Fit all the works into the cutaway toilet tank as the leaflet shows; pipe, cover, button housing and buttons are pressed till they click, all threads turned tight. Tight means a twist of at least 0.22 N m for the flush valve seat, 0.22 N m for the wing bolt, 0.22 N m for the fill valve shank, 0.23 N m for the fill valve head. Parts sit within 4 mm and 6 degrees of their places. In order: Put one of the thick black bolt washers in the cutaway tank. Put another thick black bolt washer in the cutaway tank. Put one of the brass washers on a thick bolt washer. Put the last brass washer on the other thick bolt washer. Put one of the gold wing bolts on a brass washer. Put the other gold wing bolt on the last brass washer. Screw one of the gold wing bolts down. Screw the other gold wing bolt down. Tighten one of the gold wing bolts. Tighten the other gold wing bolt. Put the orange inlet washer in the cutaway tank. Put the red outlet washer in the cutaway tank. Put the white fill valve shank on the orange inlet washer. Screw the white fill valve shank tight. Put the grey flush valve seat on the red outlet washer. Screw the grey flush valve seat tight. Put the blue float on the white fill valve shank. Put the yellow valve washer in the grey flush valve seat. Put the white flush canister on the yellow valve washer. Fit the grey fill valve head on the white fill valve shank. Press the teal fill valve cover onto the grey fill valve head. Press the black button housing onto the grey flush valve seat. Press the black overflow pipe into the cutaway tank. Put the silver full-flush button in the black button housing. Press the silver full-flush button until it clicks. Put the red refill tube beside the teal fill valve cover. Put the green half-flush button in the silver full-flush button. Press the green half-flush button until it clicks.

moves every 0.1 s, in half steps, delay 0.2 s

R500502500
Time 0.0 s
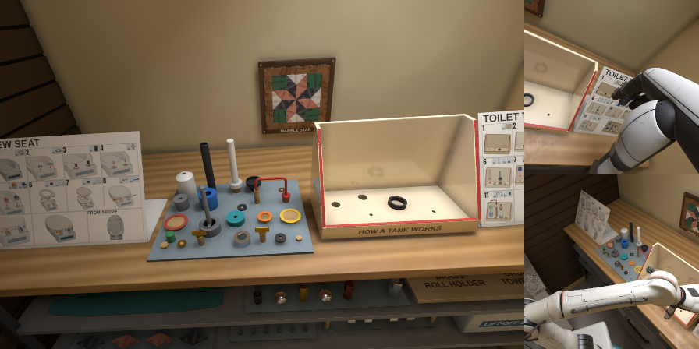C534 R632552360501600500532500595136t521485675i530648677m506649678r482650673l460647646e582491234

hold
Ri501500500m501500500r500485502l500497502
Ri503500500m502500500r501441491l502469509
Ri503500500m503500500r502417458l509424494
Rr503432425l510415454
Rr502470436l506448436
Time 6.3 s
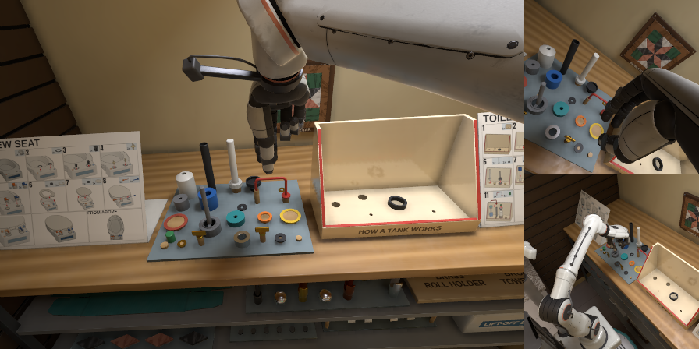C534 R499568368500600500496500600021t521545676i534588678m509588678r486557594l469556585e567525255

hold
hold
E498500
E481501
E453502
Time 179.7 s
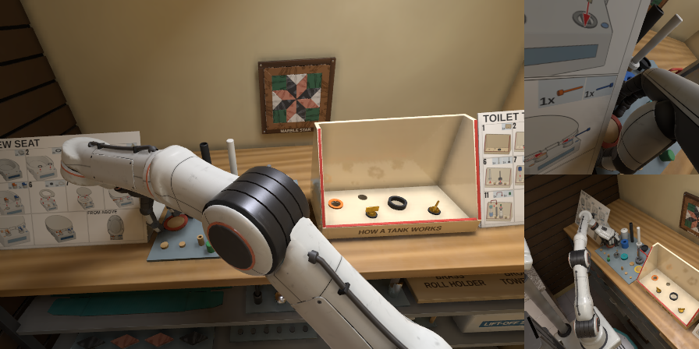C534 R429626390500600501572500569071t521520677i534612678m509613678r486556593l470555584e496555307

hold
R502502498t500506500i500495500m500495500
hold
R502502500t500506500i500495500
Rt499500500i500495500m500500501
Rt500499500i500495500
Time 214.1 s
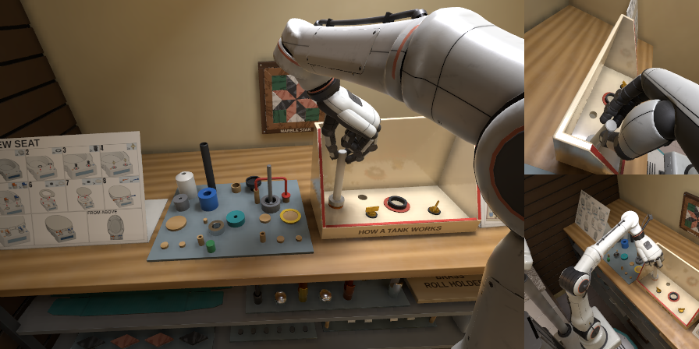C534 R545583399494597522600508496011t521551676i534582678m509587677r486560580l469559572e550523284

R502500498500500502500t502509497i499494498m500495498
R502500496498496504500t500501500i500499500m500499500r501500500l499500500
R502500498498476504500t500499500i500501500m500501500
R504502498500452502500t500499500i500502500m500502500
R504502500500424502500t500498500i499502500m500502500
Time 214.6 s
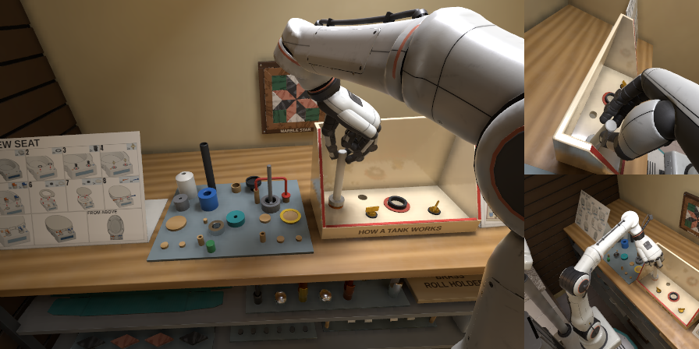C534 R545583399492597521600509498013t521550676i535583679m509587678r486560580l468559572e551523282

R504502500500404502500t500498500i499502500m500503500r499500500l501500500
R506500501502406502500t500498500i500502500m500503500
R504498502504416502500t500500501i500498499m500499500r499498510l502497509
R502498502504438502500t500504500m500496500r500497514l502496512
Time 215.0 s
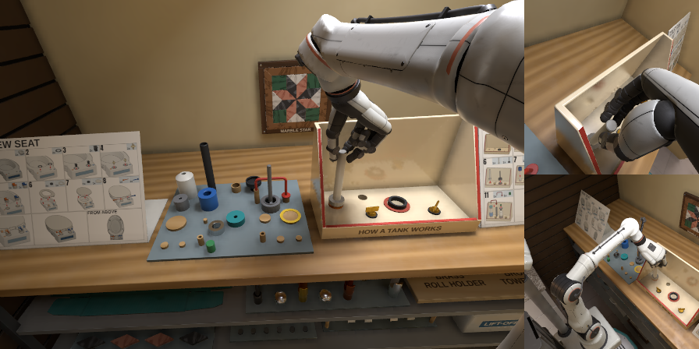C534 R545584398481598511584510553019t521547676i534586679m509590678r486560580l468559572e555522267

R502500502504460502500t500504500
R502500502504476500500t500505500m500501500
R502500500504488500500t500502500i499499500m500499500
R500502498502506500500t501509497i499496499m500496498r500501498l500501498
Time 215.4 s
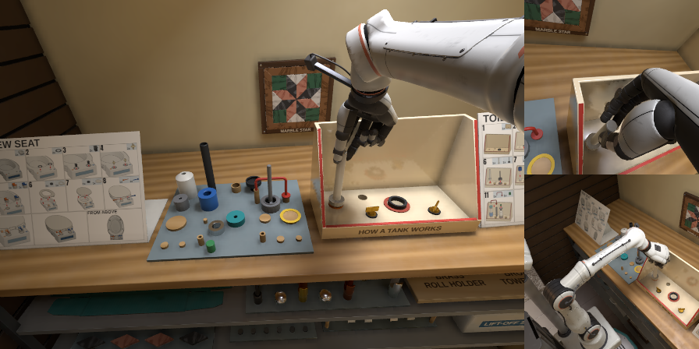C534 R545583398477597503556511582015t522549677i534584678m509588678r486557593l470555584e555523263

R502502498500526500500t501512496i499494498m500493498r500500496l501501496
R500502498500548500500i499494498r500500496
R500502496500566500500t501513496i499494498m500493498r500500496l501501496
R498502496500580500500t501514495i498493498m499493497r500500496l501501497
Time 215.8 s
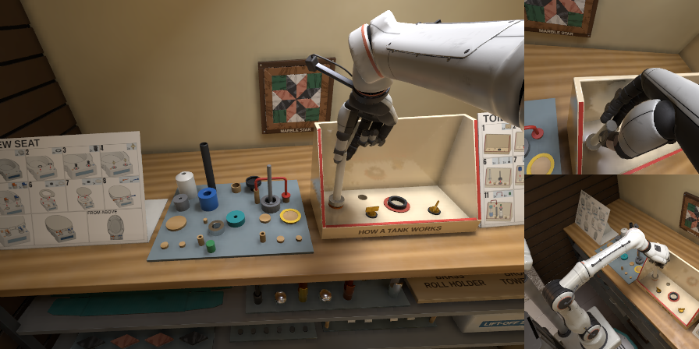C534 R545583398478597506564510576013t522551676i534583678m509588678r486557590l470556581e556523264

R498502496498596498500l500500498
R496502496498590498500t501507498i499497499m500496499r500500499
R498502496498570498500t500499500i500500499m501501500r500500502l500500502
R500502498496528500500i500501500m501501500
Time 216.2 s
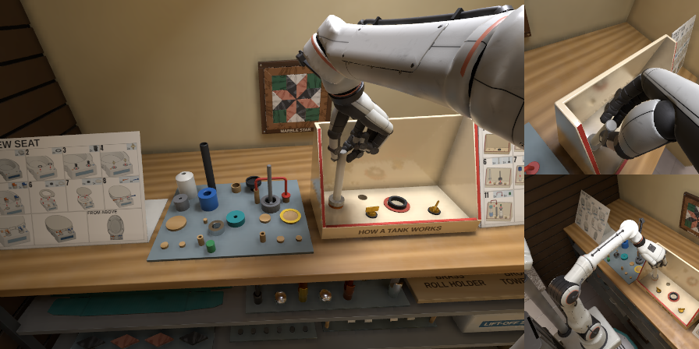C534 R545583398486597520597509523012t521551676i534583678m508587677r486557586l470557578e553522277

R502502498496482502500t500498500i500502500m500502500
R506502500498440502500t500498500i500502500m500503500
R506502500500410502500t500497500i500503500m500504500
R504500502500404502500m500502500
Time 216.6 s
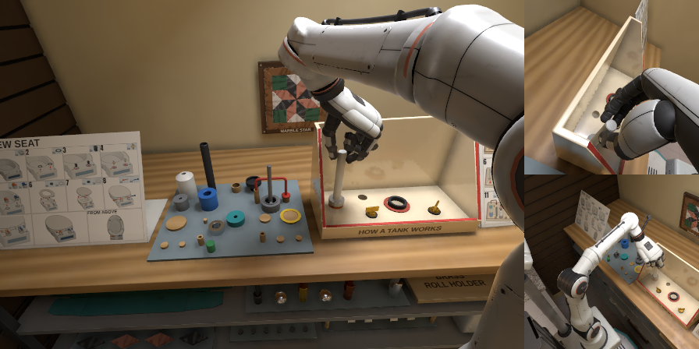C534 R545583398488597520598510514017t522549676i534585678m509589678r486557589l470557580e553522276

R504498502502412500500t500497500i500502500m500499500r500500502l500499502
R504498502504430500500t500504500i500495500m500495500r500500505l500499505
R504500500504450502500t500504500i500495500
R502500500504470502500i500495500m500495500
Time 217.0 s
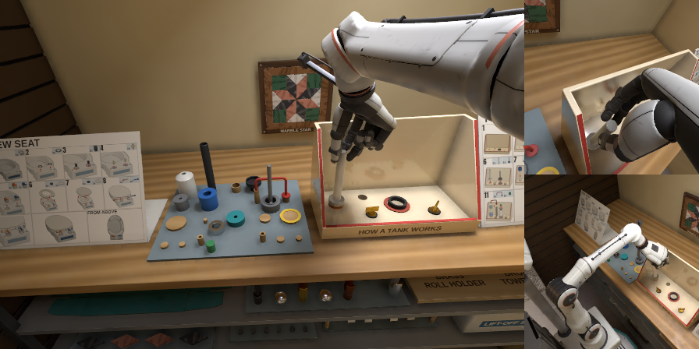C534 R545583398479598506569511572022t522546676i534588678m509591678r486557590l470556581e555523264

R500500500504484502500t500499500m499500500
R500502500502500500500t500505498i499497499m499498499r500500499l501500499
R500502498500518500500t501512496i498495498m500495497r500500496l501500496
R500502498500538500500t501517495i498493498m500492497
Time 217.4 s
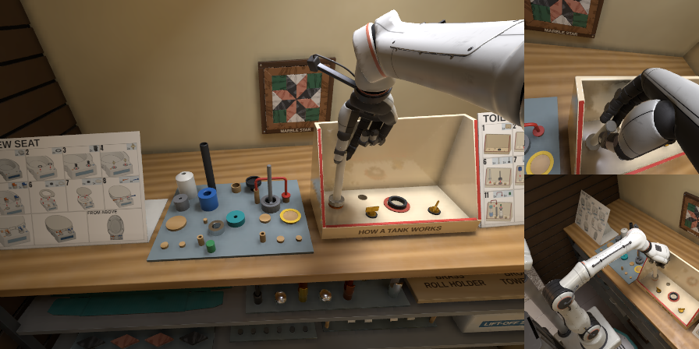C534 R545583398477597503553510584016t522548677i534583678m509588678r486557593l470556585e555523263

R498502496500560500500r500500496l501501496
R498502496500576500500i499493498r500500496l501501496
R498502496498590498500m500492497r500500496
R498502496498594498500t501509497i499495498m500494498r500500498
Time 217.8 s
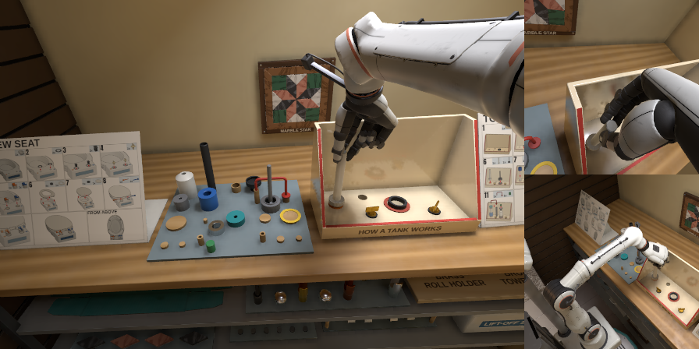C534 R545583398479597511579510561012t521551676i534582678m509588678r486557589l470556580e555522267

R496502496498580498500t500502500i499499500m500499500r500500502l500500502
R498502498496548500500t500499500i499501500m500501500
R500502498496500500500t500499500i499502500m500502500
R504502498498456500500t500498500i500502500m500502500
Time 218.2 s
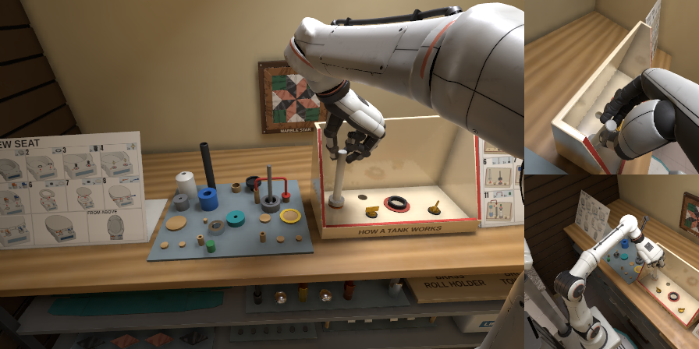C534 R545583399490597522600509504014t521550676i534583678m509588678r486557587l470557579e551523281

R506502500498420502500t500498500i500502500m500503500
R506502501500404502500t500497500i500502500
R504500502502406502500t500498500m500500499
R502498502504420502500t500502501i500496500m500496500r499500505l500499505
